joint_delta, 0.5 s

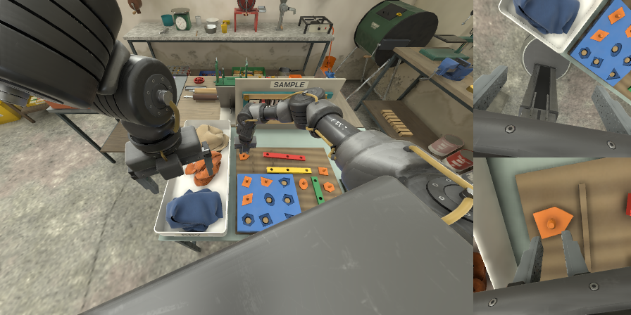R joints 74 24 -109 64 -57 -10 -29, 612 -275 83, 14 -5 -99, -32 -95 0, 26. L joints 125 4 -87 128 -70 30 -139, 317 19 480, 0 0 -100, 0 -100 0, 110. Torso joints 902. Camera 119 -28 788, 54 -22 -81, -38 -93 0

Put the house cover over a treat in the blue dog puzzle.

R494488493461518508472500 L499500499499500500499500
